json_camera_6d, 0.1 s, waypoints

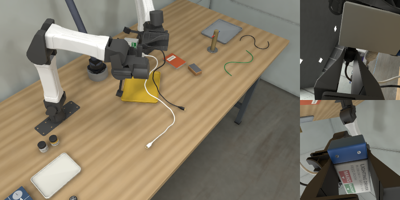R -78 -154 1013, 13 -52 84, -99 -13 7, 55. L -26 -211 978, -10 52 -85, -6 84 53, 19. Camera 865, 0 -67 -74
{"right": {"position": [-0.078, -0.154, 1.013], "rotation": [-0.075, 0.843, 0.533, -0.989, -0.131, 0.068], "gripper": 0.055}, "left": {"position": [-0.026, -0.211, 0.978], "rotation": [-0.993, -0.108, 0.053, -0.064, 0.845, 0.532], "gripper": 0.019}}

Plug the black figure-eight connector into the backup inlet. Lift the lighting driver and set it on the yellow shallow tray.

{"right": {"position": [-0.079, -0.154, 1.014], "rotation": [-0.072, 0.846, 0.528, -0.989, -0.129, 0.071], "gripper": 0.045}, "left": {"position": [-0.026, -0.211, 0.978], "rotation": [-0.993, -0.108, 0.053, -0.064, 0.845, 0.532], "gripper": 0.009}}
